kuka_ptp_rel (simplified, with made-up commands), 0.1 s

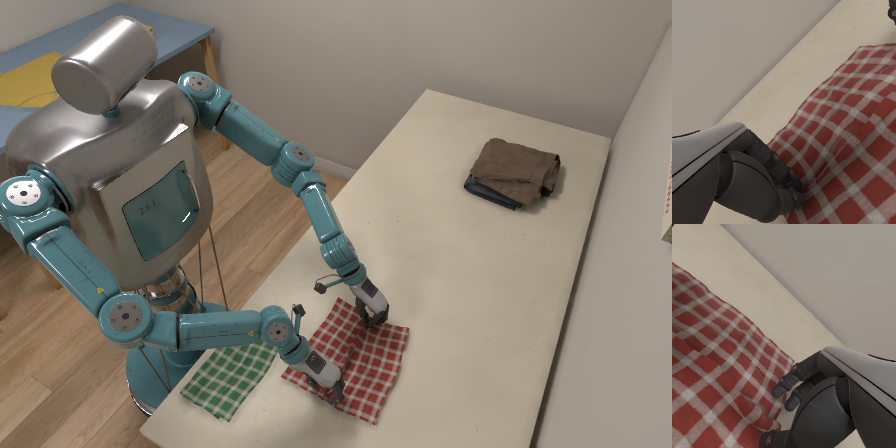R joints 70 14 -81 57 34 -53 58, 653 -104 813, 2 0 -100, 100 -1 2, 37, tips 13 20 124, 24 74 128, 2 71 127. L joints 65 14 -73 54 31 -51 51, 656 119 797, 2 -1 -100, -100 1 -2, 0, tips 16 -36 125, 22 -50 126, 7 -49 125. Torso joints 311. Base. Camera 927 -537 1852, -35 61 -71, 87 50 0

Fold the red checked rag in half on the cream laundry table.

R: PTP_REL {A1 0.06, A2 -0.38, A3 0.04, A4 -0.48, A5 0.03, A6 0.06, A7 -0.11}
R: GRIP(46.5)
R: SET_index({index_x -0.5, index_y -1.5, index_z -0.6})
